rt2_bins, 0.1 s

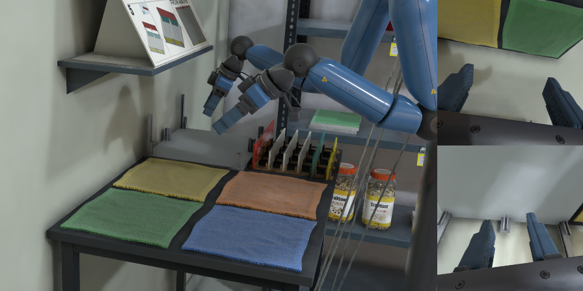R 583 -229 952, 43 0 -90, -26 96 -12, 44. L 403 250 1047, 71 0 -71, 1 100 1, 94. Base. Camera 84 1525 1395, 24 -92 -30, -96 -27 6

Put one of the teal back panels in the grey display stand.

0 114 128 133 124 127 135 136 128 128 128 128 128 128 0 128 128 128
